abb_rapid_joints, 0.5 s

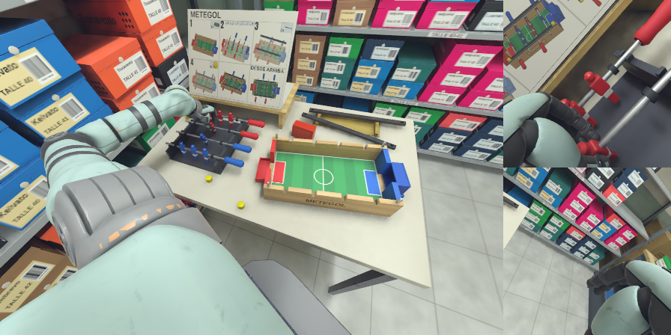R joints 128 79 -104 115 -115 75 -136, 502 -214 327, 0 0 -100, 100 0 0, 81, tips 13 -10 103, 18 89 104, 3 90 105. L joints -25 72 22 96 77 -55 38, 353 626 58, 1 0 -100, -91 -42 0, 14, tips 13 -25 105, 18 -52 106, 4 -52 105. Torso joints 254. Base. Head 48 49. Camera 102 59 552, 35 49 -80, 74 -67 -8
T_ROB_R: MoveAbsJ [127.6,79.3,-103.8,115.2,-115.0,74.6,-136.5], vmax, fine, tool0;
T_ROB_R: g_MoveTo 80.6;
T_ROB_R: Set_thumb [12.6,-10.3,103.3];
T_ROB_R: Set_index [17.8,89.0,104.3];
T_ROB_R: Set_middle [3.4,89.6,105.3];
T_ROB_L: MoveAbsJ [-25.2,71.9,22.4,96.3,76.8,-55.3,37.7], vmax, fine, tool0;
T_ROB_L: g_MoveTo 14.0;
T_ROB_L: Set_thumb [12.8,-25.0,104.6];
T_ROB_L: Set_index [17.5,-51.6,105.5];
T_ROB_L: Set_middle [3.5,-51.7,105.3];
Set_torso [253.5];
Set_base [0.0,0.0,0.0];
Set_head [47.7,48.7];

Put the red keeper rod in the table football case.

T_ROB_L: g_MoveTo 0.0;
T_ROB_L: Set_thumb [16.7,-59.1,88.2];
T_ROB_L: Set_index [16.7,-28.5,95.2];
T_ROB_L: Set_middle [4.4,-38.8,100.0];
Set_base [0.0,-0.1,0.0];
